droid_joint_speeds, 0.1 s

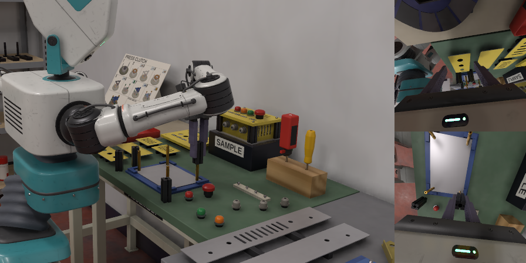R joints 109 29 -97 96 -73 91 -27, 457 -109 103, 1 1 -100, 100 4 1, 24. L joints 102 101 -104 117 130 -76 -78, 313 304 57, 3 -70 -71, 100 4 0, 85. Torso joints 287. Base. Camera -399 -1337 598, 55 79 -27, 83 -56 3

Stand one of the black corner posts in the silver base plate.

[-0.08, 0.04, -0.21, 0.19, -0.14, -0.28, 0.10, 1.00, 0.03, 0.08, 0.04, 0.07, 0.00, -0.04, 0.02, 0.34, -0.009, 0.000, 0.000, 0.00]
